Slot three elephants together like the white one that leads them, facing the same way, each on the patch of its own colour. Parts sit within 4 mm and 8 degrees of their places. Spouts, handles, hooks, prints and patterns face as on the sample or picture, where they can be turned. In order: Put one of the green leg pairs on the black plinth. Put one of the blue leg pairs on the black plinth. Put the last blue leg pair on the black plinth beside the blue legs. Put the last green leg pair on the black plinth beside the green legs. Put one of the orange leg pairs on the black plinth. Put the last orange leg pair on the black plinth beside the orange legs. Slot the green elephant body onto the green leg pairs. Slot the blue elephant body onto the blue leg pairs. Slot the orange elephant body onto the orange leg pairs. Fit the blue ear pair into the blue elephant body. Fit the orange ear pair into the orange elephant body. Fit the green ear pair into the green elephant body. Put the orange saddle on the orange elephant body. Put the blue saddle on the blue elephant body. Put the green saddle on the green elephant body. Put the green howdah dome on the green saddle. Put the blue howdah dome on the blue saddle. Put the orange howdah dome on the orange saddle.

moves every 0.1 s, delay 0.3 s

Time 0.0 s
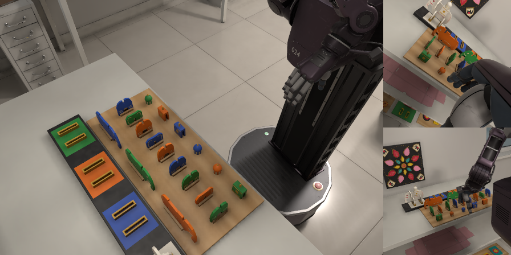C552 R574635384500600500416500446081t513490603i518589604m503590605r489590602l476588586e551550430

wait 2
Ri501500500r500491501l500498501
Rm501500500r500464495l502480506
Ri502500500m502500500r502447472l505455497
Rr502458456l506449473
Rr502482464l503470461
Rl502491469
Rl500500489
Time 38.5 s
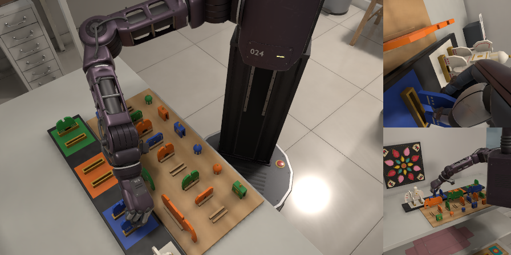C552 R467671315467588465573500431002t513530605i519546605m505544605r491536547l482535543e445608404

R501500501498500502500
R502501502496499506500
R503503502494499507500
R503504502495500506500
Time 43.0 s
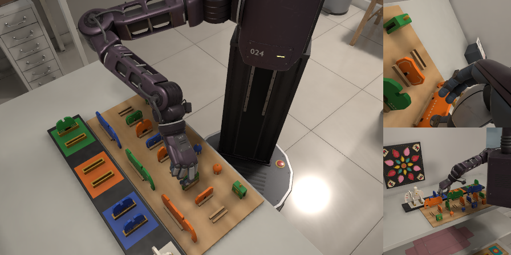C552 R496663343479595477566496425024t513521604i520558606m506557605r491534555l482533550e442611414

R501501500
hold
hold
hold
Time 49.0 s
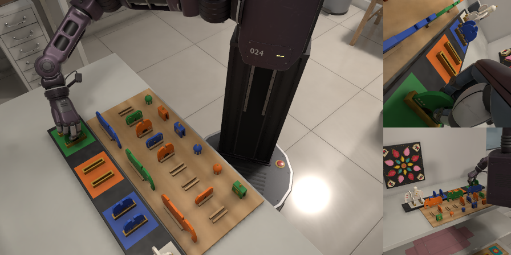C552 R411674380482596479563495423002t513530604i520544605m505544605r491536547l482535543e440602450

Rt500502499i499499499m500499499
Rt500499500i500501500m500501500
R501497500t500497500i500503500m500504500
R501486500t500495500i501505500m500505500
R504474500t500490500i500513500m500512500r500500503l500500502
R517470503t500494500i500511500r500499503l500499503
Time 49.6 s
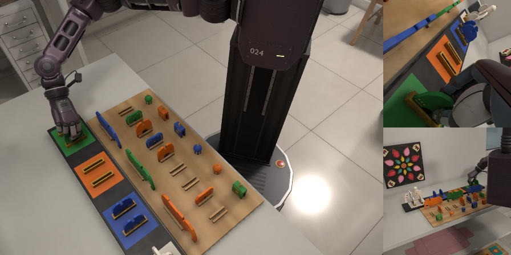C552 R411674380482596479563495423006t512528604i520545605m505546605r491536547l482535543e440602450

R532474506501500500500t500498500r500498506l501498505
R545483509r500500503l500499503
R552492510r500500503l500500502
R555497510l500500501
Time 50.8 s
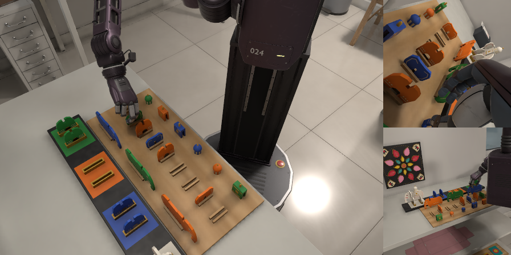C552 R457663390482596481564497423024t512521604i520558605m505558605r491534555l482533550e448587471

hold
R502501499
hold
hold
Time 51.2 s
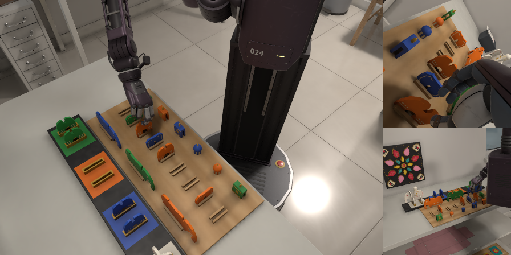C552 R462667391482597481564497424024t512521604i520558605m505558605r491534555l482533550e448587469

hold
hold
R501500498
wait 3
R501509499t500505500i499496500m500495500
R501517499499500500500
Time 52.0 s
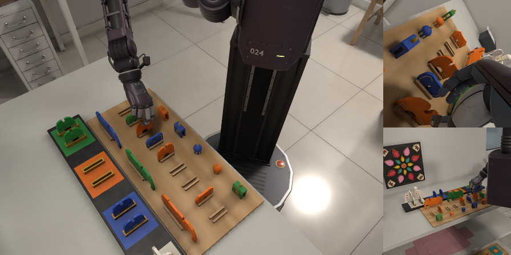C552 R462667390482597481564497424024t512521604i520558605m505558605r491534555l482533550e447588469

R501521499t500505500i500496500m500495500
R501518499t500504500i500496500m500495500
R501513499t500504500i500496500m500495500
R502508499t500504500i500495500m500495500
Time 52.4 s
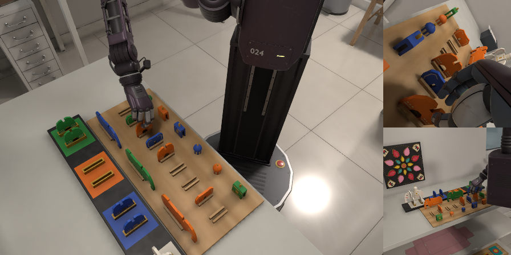C552 R462673390483596480564496424015t512526605i520554605m505553605r491534555l482533550e446590466

R502504499t500505500i500495500m500495500
Rt500505500i500495500m500495500
Rt500500499i500495500m500499500
Rt500500499i500495500
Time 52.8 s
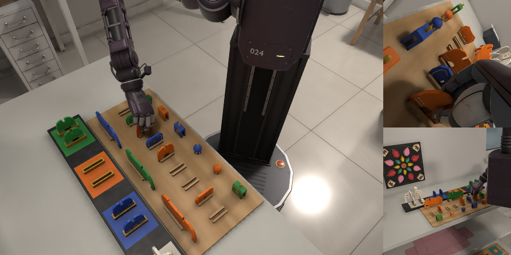C552 R462677390482596480564496424005t512530605i520548605m505547606r491534555l482533550e445591464

Rt501507498i499498499m500496498
R501498499t501513497i499498498m500494497r500500498l501500498
R501489499i499498498
R500477498i499496498r500500497
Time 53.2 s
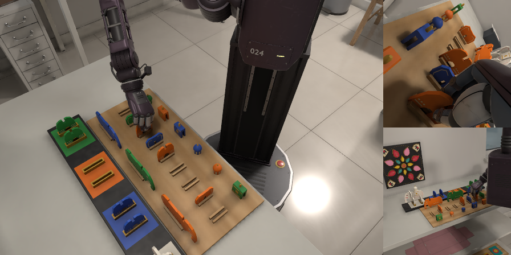C552 R462677390482596480564496424004t512530605i520545606m505546606r491534555l482533550e445591464

R497462495501500499500l500500498
R492453489i499495498r500500498
R482456479501500499500r500500498l500500498
R472464470501500499500
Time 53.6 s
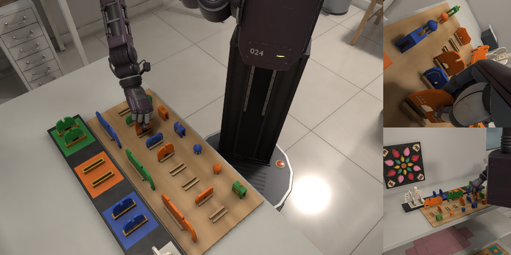C552 R461669390483597481564496424002t513532605i520547605m505546606r491534553l482533547e447588468

R463479461501500498500r500500498l501501498
R459492458501500498500
R458504456501500499500r500501498l500501498
R459511458501500499500
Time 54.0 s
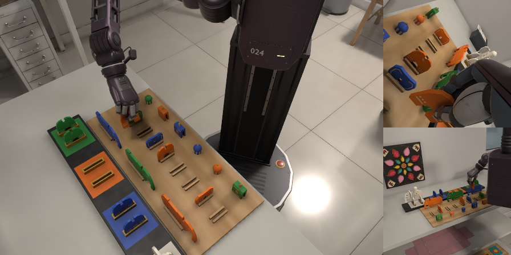C552 R451654379484597482564496424002t512532605i520546605m505546606r492533550l482534545e445590465

R463520462
R468528467501501500500r500501499
R479531478501501500500
R489528489
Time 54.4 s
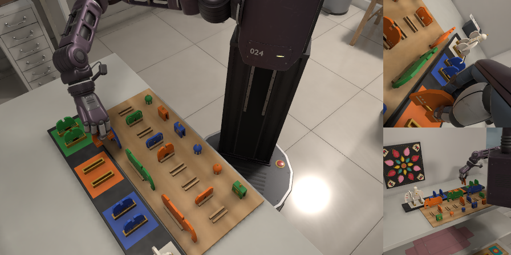C552 R436658363487598483565495424002t512532605i520546605m505546606r492534549l482535543e440600449

R497518497
R500508500
Rm499494497r500501499
hold
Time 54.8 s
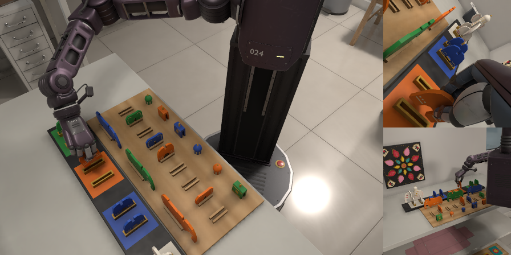C552 R430668357488598484564496423002t512532605i520546605m505546606r492535548l482535543e439606439

hold
hold
hold
R501499501
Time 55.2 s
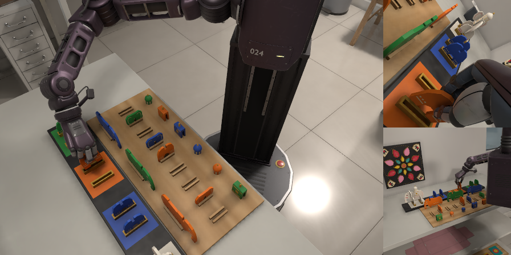C552 R430669357487598484564496423002t512532605i520546605m505546606r492536547l482535543e439606439

hold
hold
R501499500
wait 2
R501502500500498503500
R500504501499497505500
R500506501
R500505500
R501504499
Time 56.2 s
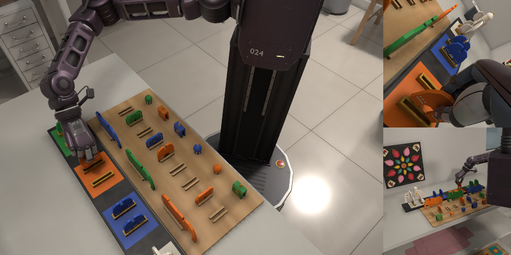C552 R429669357485598484565497424002t512532605i520546605m505546606r492536547l482535543e439606440

R500503499499500501500
R501503501497500504500
R503503502496500506500
R504503502496500506500
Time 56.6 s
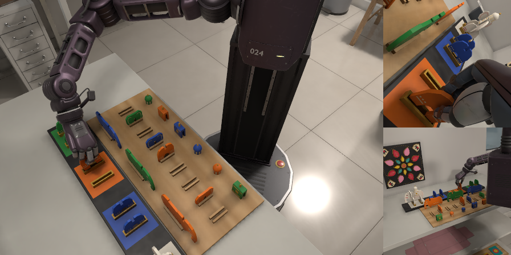C552 R429671357484597483566498425002t512532605i520546605m505546606r492536547l482535543e439607439

R503503501
R501504500500500500500
R501505499501500498500
R501503499501500498500
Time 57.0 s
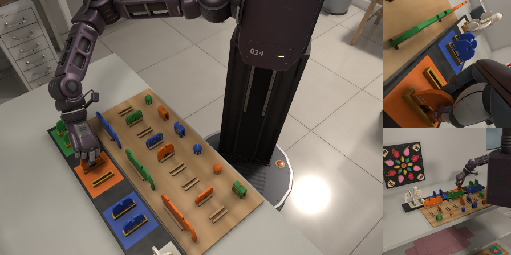C552 R429673358477595478566499425002t512532605i520546605m505546606r492536547l482535543e439606442

hold
hold
Rt500508497i499497499m500496498
R501499500t500503499i500499499m500498499
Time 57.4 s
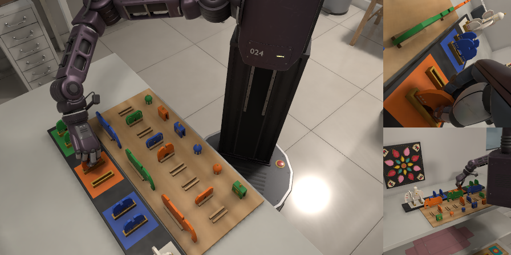C552 R429674358479595479566498425002t512532605i520546605m505546606r492536547l482535543e439607441

Rt500499500i500501500m500501500
R501497500t500497500i500503500m500503500
R501486500t500495500i500505500m500505500
R503473500t500489499i500511500m500511499r500500501l500500501
R515466503t500492499i500508500r500498505l500499504
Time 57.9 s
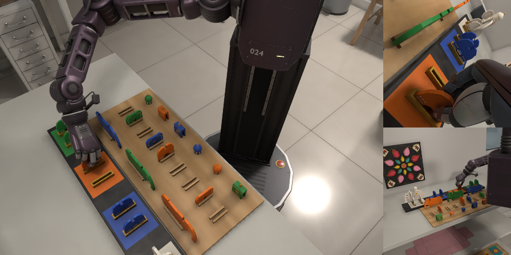C552 R429674358479595479566498425006t512530605i520548605m505548606r492536547l482535543e439607441

R530468506t500495500m500505500r500499504
R544479508501500499500l500499502
R551491509r500500502l500500501
R555499510501501498500l500500501
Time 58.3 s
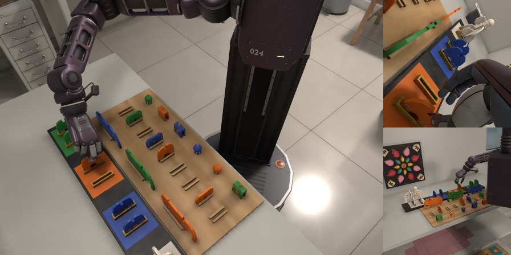C552 R434663359479595479566498425024t512521604i520557605m505558605r492534551l482534546e439602446

R556501511500501498500r500500502
R556501511m501500500r500500502l500500501
R556503510500500498500r500499502l501499503
R553506509l501499502
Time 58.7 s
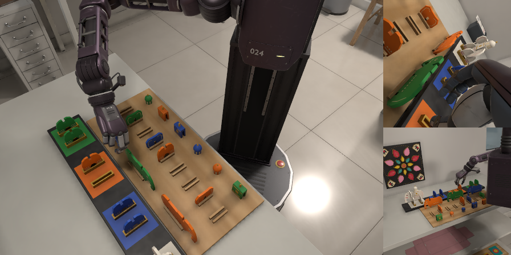C552 R455661363480596480566498425025t512520605i520558605m505557605r492534553l481534548e440600450

R548510508501501498500r500500501
R535514506
R523517504
R511512502500500499500
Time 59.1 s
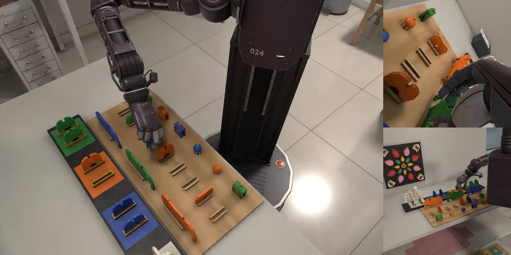C552 R475663367482596480565497424025t512520605i520558605m506557605r492534555l482533550e440601449

hold
hold
hold
hold
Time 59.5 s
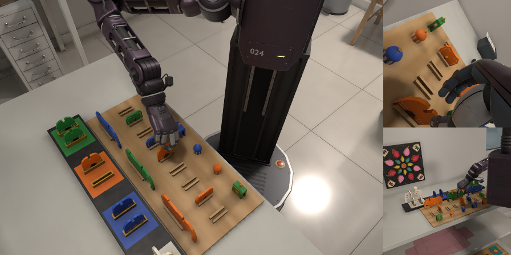C552 R481667368483597481565496424025t512520605i520558605m506557605r492534555l482533550e439604447

R501500499
R500501499
hold
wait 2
R501508500t500506500i500496500m500495500
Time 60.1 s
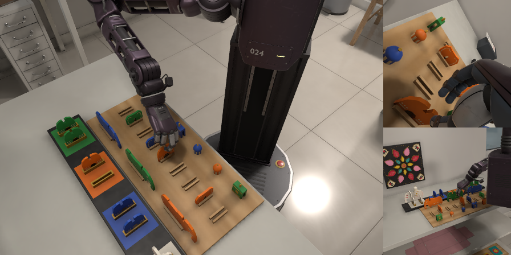C552 R481668368483597481565496424025t512520605i520558605m506557605r492534555l482533550e439604446

R502517500500500501500
R502521500t500506500i500496500m500495500
R501518500t500506500i500496500m500494500
R501513500t500505500i500496500m500495500
R501508500t500506500i500495500m500494500
